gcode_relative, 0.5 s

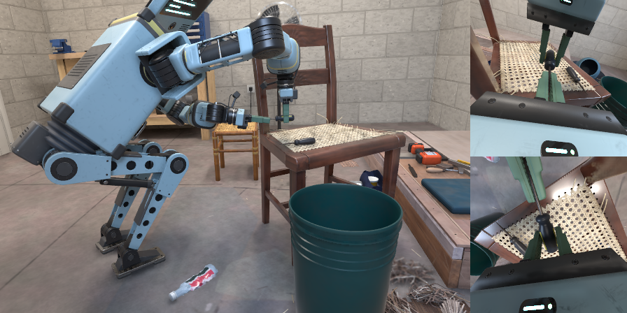R 582 -362 531, 0 -1 -100, 68 74 0, 27. L 526 -313 528, 74 -65 -16, -66 -75 0, 4. Camera -337 -1236 782, 57 76 -30, 79 -61 -5

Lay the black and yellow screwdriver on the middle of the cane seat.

T1 G91 G1 X0.0 Y0.0 Z0.0 A0.0 B0.0 C0.0 S0.5
T2 G91 G1 X-0.1 Y-0.1 Z0.2 A0.1 B0.1 C0.1 S34.9
